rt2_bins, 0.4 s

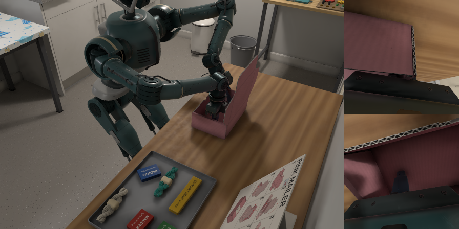R 489 -63 815, 1 0 -100, 0 100 0, 0. L 486 114 830, 54 5 -84, 2 100 7, 12. Base. Camera 871 -1026 1682, -41 66 -63, 85 53 0

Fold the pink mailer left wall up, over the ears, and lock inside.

0 128 128 128 128 128 128 255 129 128 124 135 128 128 186 128 128 128
